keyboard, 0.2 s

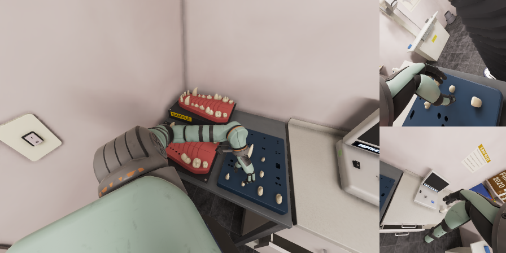R 462 -15 -2, 0 100 0, 85 0 52, 81, tips 13 -10 103, 18 89 104, 3 90 105. L 220 546 265, 0 100 0, -59 0 81, 40, tips 13 -13 105, 20 -66 105, 5 -66 106. Base. Head 58 44. Camera 609, 0 69 72, 100 0 0

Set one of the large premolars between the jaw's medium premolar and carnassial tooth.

L> d25 f2 s12 q8
